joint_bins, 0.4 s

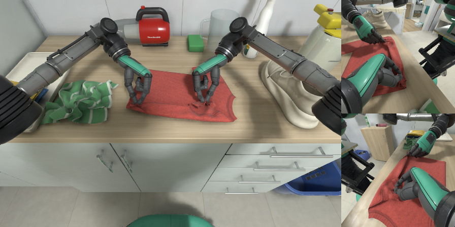R joints 76 25 -70 52 119 -102 -48, 478 -108 913, -64 -2 -77, -2 100 -1, 0, tips 14 41 123, 16 55 125, 6 44 65, -10 42 58, -22 42 52. L joints 74 21 -63 50 112 -107 -50, 473 103 911, -64 7 -76, 9 100 1, 0, tips 15 -40 123, 17 -53 124, 7 -44 65, -10 -43 57, -22 -41 53. Torso joints 249. Base. Head 0 46. Camera 131 0 1293, 60 0 -80, 0 -100 0

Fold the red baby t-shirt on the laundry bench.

129 126 128 123 127 127 126 31 127 109 133 125 146 133 128 127 131 128 128 130 128 126 132 129 125 128 123 127 127 126 29 126 146 133 125 111 133 128 128 130 128 129 133 128 129 131 128 128 128 128 128 128
